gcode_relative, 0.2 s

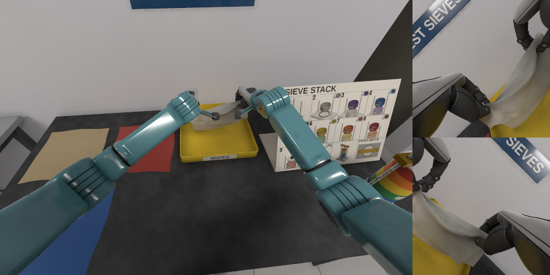R 698 -133 923, 37 6 -93, 91 16 38, 0, tips 18 50 120, 22 63 125, 5 63 124. L 681 48 923, 37 2 -93, -93 -4 -38, 0, tips 15 -35 124, 22 -49 125, 5 -50 124. Base. Head 0 48. Camera 150 0 1352, 67 0 -74, 0 -100 0

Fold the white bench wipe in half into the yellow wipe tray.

T1 G91 G1 X21.7 Y2.6 Z5.8 A0.2 B-0.6 C0.0 S0.0
T2 G91 G1 X22.7 Y1.5 Z5.6 A0.1 B-0.5 C0.0 S0.0
